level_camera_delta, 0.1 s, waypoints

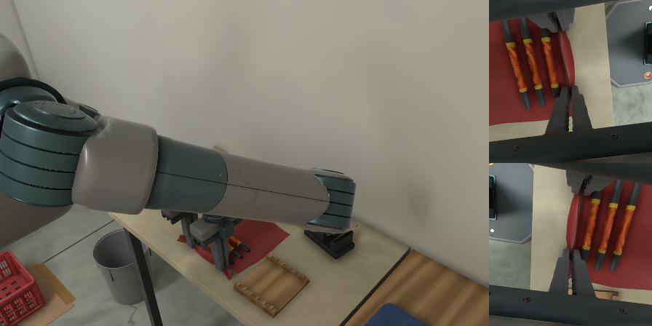R -113 903 825, 0 100 0, 72 0 70, 6. L -194 903 909, 0 100 -1, -72 0 -69, 6. Base. Camera 916, -4 58 81, 100 6 0

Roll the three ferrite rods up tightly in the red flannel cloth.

R504503502500501500497 L503503504501500500497 B500499500
